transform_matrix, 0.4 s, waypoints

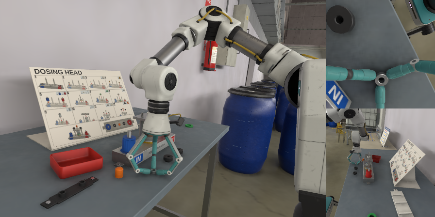R 415 76 -19, 0 0 -100, -54 84 0, 19, tips 0 -15 166, 15 8 167, -14 7 168. Base. Camera 113 584 308, 48 -85 -19, -86 -51 9
matrix: -0.845 -0.536 -0.003 0.415 -0.536 0.845 0.001 0.076 0.002 0.002 -1.000 -0.019; gripper: 0.019; thumb: 0.000 -0.015 0.166; index: 0.015 0.008 0.167; middle: -0.014 0.007 0.168
base: 0.000 0.000 0.000

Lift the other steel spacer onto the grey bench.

matrix: -0.844 -0.536 -0.002 0.450 -0.536 0.844 0.001 0.019 0.001 0.002 -1.000 0.102; gripper: 0.031; thumb: 0.000 -0.022 0.167; index: 0.019 0.011 0.167; middle: -0.019 0.010 0.168
